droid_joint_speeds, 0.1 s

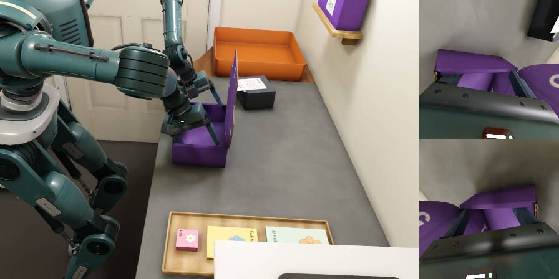R joints 97 27 -127 114 50 -63 24, 457 -116 65, 47 -5 -88, -87 16 -47, 92. L joints 93 24 -123 108 48 -60 13, 480 84 58, 50 -1 -87, 87 0 50, 94. Torso joints 396. Base. Camera 399 -955 738, 8 79 -61, 100 -5 7

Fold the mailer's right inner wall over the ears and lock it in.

[-0.18, -0.02, -0.01, 0.04, -0.60, -0.20, 0.29, 0.13, 0.01, 0.00, 0.01, 0.01, 0.02, -0.01, 0.00, 0.16, -0.007, 0.000, 0.000, 0.00]
